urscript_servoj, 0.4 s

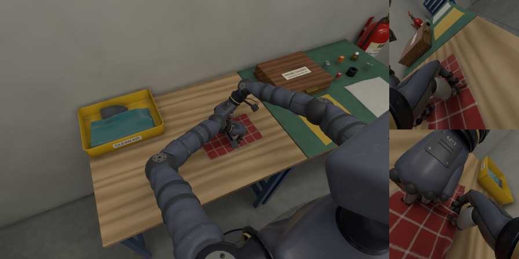R joints 66 20 -79 43 111 -65 -82, 622 -112 17, 0 1 -100, -4 100 1, 14, tips 15 33 124, 24 61 125, 6 62 126, -10 41 65, -21 39 59. L joints 69 7 -97 68 96 -39 -36, 511 -124 16, 1 -3 -100, -4 100 -3, 0, tips 14 -31 125, 23 -46 124, 7 -46 125, -10 -43 56, -22 -42 51. Torso joints 740. Base. Camera 79 267 875, 54 -23 -81, -41 -91 -1
servoj([1.1488, 0.3501, -1.3778, 0.7581, 1.9419, -1.1424, -1.4340]) # right
rq_move(218) # right
set_thumb([0.015, 0.033, 0.124]) # right
set_index([0.024, 0.061, 0.125]) # right
set_middle([0.006, 0.062, 0.126]) # right
set_ring([-0.010, 0.041, 0.065]) # right
set_little([-0.021, 0.039, 0.059]) # right
servoj([1.2014, 0.1226, -1.6920, 1.1838, 1.6782, -0.6861, -0.6362]) # left
rq_move(254) # left
set_thumb([0.014, -0.031, 0.125]) # left
set_index([0.023, -0.046, 0.124]) # left
set_middle([0.007, -0.046, 0.125]) # left
set_ring([-0.010, -0.043, 0.056]) # left
set_little([-0.022, -0.042, 0.051]) # left
set_torso([0.740])
set_base([0.000, 0.000, 0.0000])

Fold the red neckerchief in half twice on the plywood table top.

servoj([1.1394, 0.3204, -1.3699, 0.6971, 1.9454, -1.1495, -1.4712]) # right
rq_move(219) # right
set_thumb([0.015, 0.032, 0.124]) # right
set_index([0.023, 0.061, 0.125]) # right
set_middle([0.006, 0.061, 0.125]) # right
set_ring([-0.010, 0.040, 0.066]) # right
set_little([-0.021, 0.039, 0.060]) # right
servoj([1.1827, 0.1149, -1.6860, 1.1554, 1.6922, -0.6873, -0.6695]) # left
rq_move(255) # left
set_thumb([0.017, -0.049, 0.119]) # left
set_index([0.022, -0.041, 0.123]) # left
set_middle([0.005, -0.040, 0.122]) # left
set_little([-0.021, -0.041, 0.052]) # left
set_base([0.000, 0.000, -0.0002])
